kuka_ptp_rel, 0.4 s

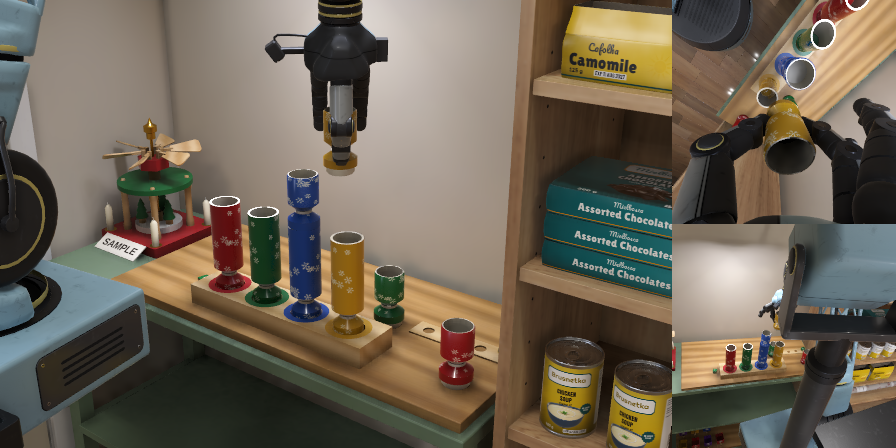R joints 3 15 -10 116 9 47 -50, 616 -94 342, 7 5 -100, 85 52 9, 28, tips 0 -27 175, 30 95 176, 0 24 178, -30 95 177. Torso joints 549. Camera -440 -733 717, 79 49 -38, 52 -85 -1

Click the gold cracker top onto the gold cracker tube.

PTP_REL {A1 1.45, A2 4.68, A3 -0.06, A4 4.60, A5 2.59, A6 -9.04, A7 1.02}
GRIP(12.6)
